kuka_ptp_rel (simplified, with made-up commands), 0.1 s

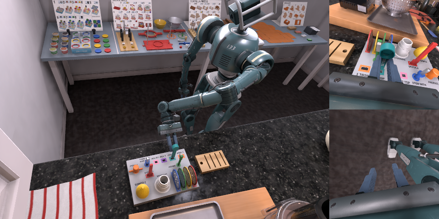R joints 2 26 -114 24 30 19 -113, 3 -334 478, -8 26 -96, -21 94 28, 40. L joints 94 20 -130 66 -122 97 132, 593 361 1018, 17 89 -42, 98 -18 0, 16. Torso joints 485. Base. Camera 922 711 1814, -37 -55 -74, -89 45 12

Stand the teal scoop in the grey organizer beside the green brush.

R: PTP_REL {A1 -0.01, A2 -0.03, A3 -0.03, A4 -0.07, A5 -0.01, A6 0.05, A7 0.05}
L: PTP_REL {A1 -0.25, A2 -0.12, A3 -0.03, A4 -0.23, A5 -0.04, A6 -0.11, A7 0.09}
L: GRIP(8.9)
